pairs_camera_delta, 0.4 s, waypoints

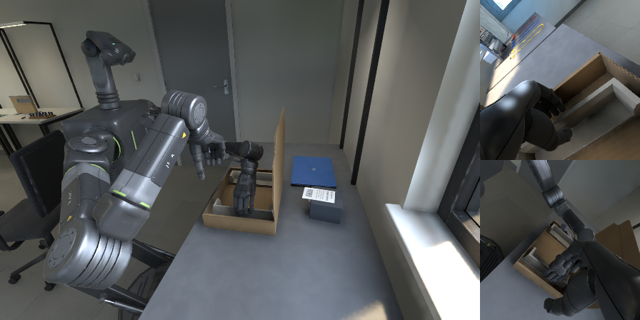R -97 22 655, 7 89 45, 16 -46 88, 63, tips 15 8 125, 21 86 125, 4 86 126, -13 85 121, -28 88 109. L 6 184 880, 5 90 42, 30 -42 86, 29, tips 15 -25 124, 21 -69 125, 4 -69 125, -12 -69 122, -27 -71 110. Base. Camera 611, -7 -89 -45

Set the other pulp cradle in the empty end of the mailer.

R: grip=+1 thumb thumb_x=+0 thumb_y=+0 thumb_z=+0 index index_x=+0 index_y=+0 index_z=+0 middle middle_x=+0 middle_y=+0 middle_z=+0 ring ring_x=+0 ring_y=+0 ring_z=+0 little little_x=+0 little_y=+0 little_z=+0 | L: position x=+8 y=-51 z=+38 rotation rx=+0.7 ry=-1.3 rz=-1.5 grip=+33 thumb thumb_x=+0 thumb_y=+17 thumb_z=+0 index index_x=+0 index_y=-17 index_z=+0 middle middle_x=+0 middle_y=-17 middle_z=+0 ring ring_x=+0 ring_y=-17 ring_z=+0 little little_x=+0 little_y=-17 little_z=+0 | base forward=+0 left=+0 turn_left=+0.0
